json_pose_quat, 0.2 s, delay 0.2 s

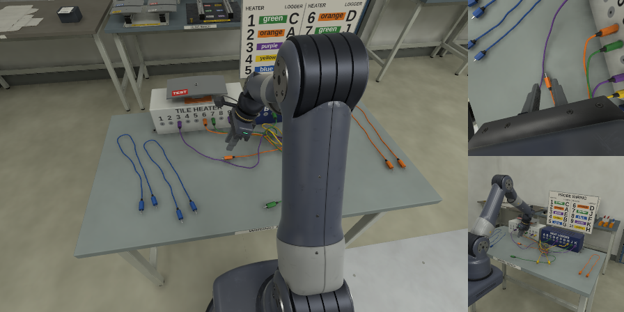R 537 89 82, 0 36 -93, 100 -1 0, 25. Base. Head -9 50. Camera 17 161 648, 63 -11 -77, -15 -99 1
{"arm": {"position": [0.537, 0.089, 0.082], "rotation": [0.127, -0.698, -0.693, -0.130], "gripper": 0.025}, "base": [0.000, 0.000, 0.000], "head": [-0.151, 0.879]}

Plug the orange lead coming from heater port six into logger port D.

{"arm": {"position": [0.538, 0.086, 0.059], "rotation": [0.147, -0.692, -0.692, -0.143], "gripper": 0.018}}
